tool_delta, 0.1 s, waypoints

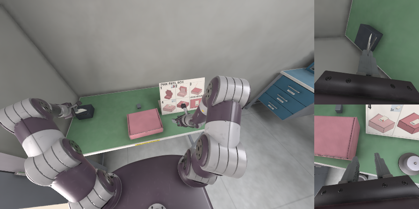R 138 644 403, -32 79 53, 85 -1 52, 40. L -594 612 454, -27 77 58, 36 64 -68, 0. Base. Head -12 50. Camera 827, 0 77 64, 100 0 0

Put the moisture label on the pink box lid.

R500501500501500500500 L570545441494490490499 B500499500 E501500
